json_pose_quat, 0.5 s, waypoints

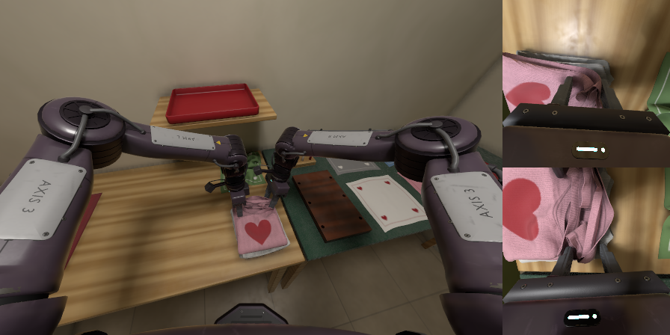R 517 -72 71, -19 22 -96, 96 24 -14, 46. L 485 50 67, -13 -4 -99, 96 25 -14, 46. Base. Head 0 45. Camera 139 0 644, 70 0 -71, 0 -100 0
{"right": {"position": [0.517, -0.072, 0.071], "rotation": [0.145, -0.615, -0.774, -0.026], "gripper": 0.046}, "left": {"position": [0.485, 0.050, 0.067], "rotation": [0.041, -0.612, -0.788, 0.056], "gripper": 0.046}, "base": [0.000, 0.000, 0.000], "head": [0.001, 0.787]}

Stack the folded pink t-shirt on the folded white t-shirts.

{"right": {"position": [0.513, -0.072, 0.079], "rotation": [0.146, -0.612, -0.775, -0.047], "gripper": 0.074}, "left": {"position": [0.485, 0.048, 0.069], "rotation": [0.031, -0.612, -0.789, 0.042], "gripper": 0.060}}
